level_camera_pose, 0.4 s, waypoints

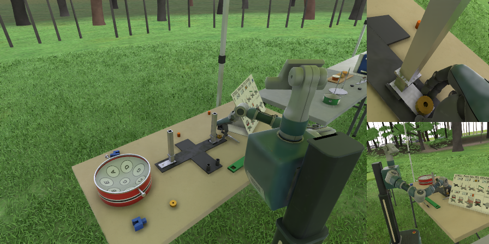R 214 792 1130, -9 99 -15, -84 1 55, 35, tips 15 22 124, 24 72 125, 6 72 125, -10 40 66, -21 39 59. Base. Camera 822, -1 52 85, 100 1 0
R553698533491599485416501555035t500500500i500500500m500500500r500500500l500500500 B500500500

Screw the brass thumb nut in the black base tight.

R553698533494598483407500535035i501500500
